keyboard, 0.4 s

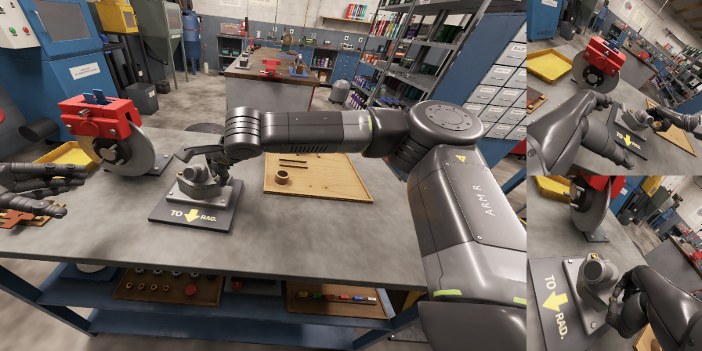R -91 346 396, -3 100 5, -53 -6 84, 1, tips 18 34 107, 18 57 109, 6 43 68, -10 40 60, -21 40 55. L -305 251 238, 86 37 36, 42 -9 -90, 96, tips 15 12 123, 21 -106 124, 4 -106 125, -13 -107 122, -28 -104 102. Base. Head -26 28. Camera 435, 6 63 78, 100 -10 0

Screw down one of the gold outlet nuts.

R> e1 x1 middle 0 0 -3 ring 0 1 -2 little -1 1 -2
